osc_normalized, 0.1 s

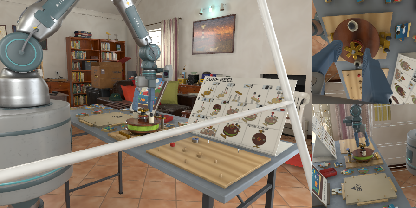R 511 -49 923, -1 0 -100, 97 -26 -1, 56. Base. Camera -56 -884 1111, 58 80 -16, 81 -59 1

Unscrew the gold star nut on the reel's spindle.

[-0.025, -0.016, -0.005, -0.002, 0.003, -0.240, -0.24, 0.000, 0.000, 0.000]
